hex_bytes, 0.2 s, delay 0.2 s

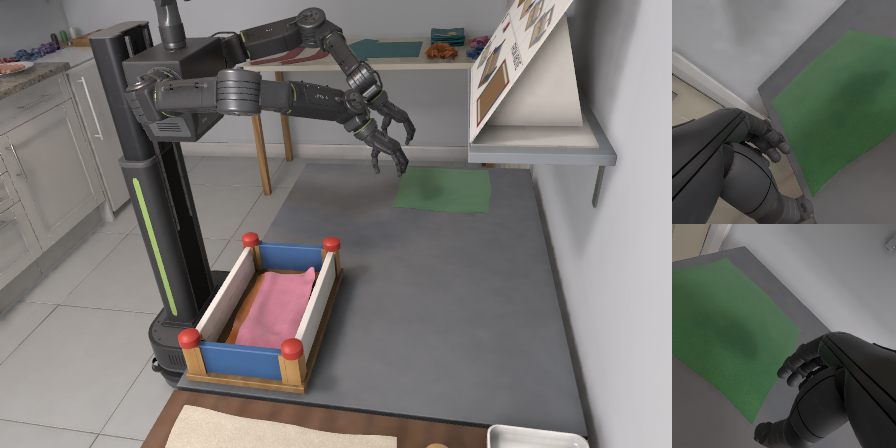R 94 615 1261, 1 100 0, 98 -1 -21, 46, tips 12 10 105, 18 68 105, 3 69 105, -10 69 102, -23 71 92. L 135 615 1451, 1 100 0, -98 1 21, 46, tips 12 -10 105, 18 -69 105, 3 -69 105, -11 -69 102, -23 -71 91. Base. Camera 713, -4 52 85, 100 7 0

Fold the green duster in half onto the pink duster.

7FF86085F8008008006CC8008008008008008008008008008008008008008008007FB79A8558008008006D4800800800800800800800800800800800800800800800800800800
